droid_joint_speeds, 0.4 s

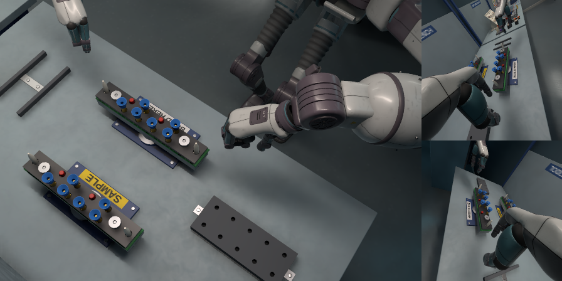R joints 141 68 -87 105 112 -70 -21, 705 -290 173, 0 0 -100, 51 86 0, 30, tips 21 23 153, 22 93 155, 9 55 93. L joints 141 65 -85 112 106 -68 -8, 687 231 180, 1 2 -100, -57 82 1, 31, tips 21 -23 153, 22 -93 155, 9 -55 93. Torso joints 268. Base. Camera 1088 429 1058, -36 -27 -89, -63 78 2

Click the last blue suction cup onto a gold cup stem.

done
